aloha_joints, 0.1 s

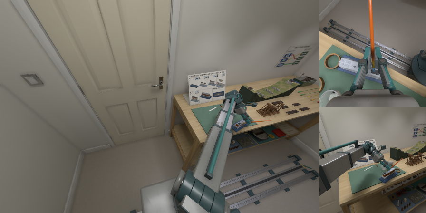R joints 49 91 117 114 -52 -99 -84, 348 -611 125, -68 -40 -61, -50 86 0, 6. Torso joints 603. Base. Camera 34 150 756, 69 -18 -70, -25 -97 0
[0.855, 1.588, 0.117, 0.114, -0.902, -1.732, -1.469, 0.06, 0.603, 0.000, 0.000, 0.000]

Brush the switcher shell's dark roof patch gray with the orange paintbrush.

[0.849, 1.585, 0.115, 0.113, -0.915, -1.735, -1.465, 0.00, 0.603, 0.000, 0.000, 0.000]
